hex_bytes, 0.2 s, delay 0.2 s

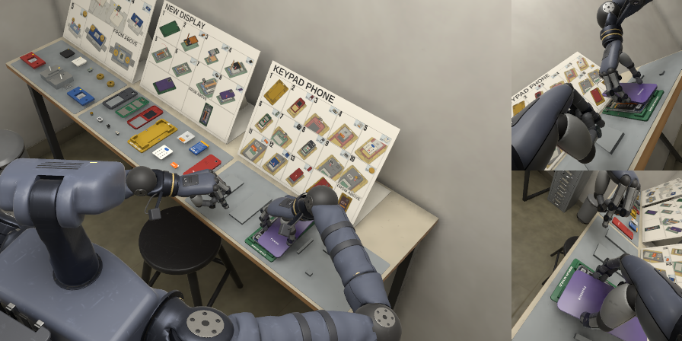R 61 1133 867, -1 100 0, -73 -1 68, 61, tips 15 10 125, 23 85 126, 6 87 126, -10 41 61, -21 40 55. L -77 1097 930, 57 82 7, -81 58 -10, 0, tips 20 -44 81, 17 -47 124, 7 -44 75, -10 -40 66, -22 -39 60. Base. Camera 1177, 0 72 69, 100 0 0

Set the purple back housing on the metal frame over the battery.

7F98198058008008005B280079D80180081C80080082F81080A7EA84A7FC7F1837800800800800800800FFF800800800800800800800800800800800800800800800800800800
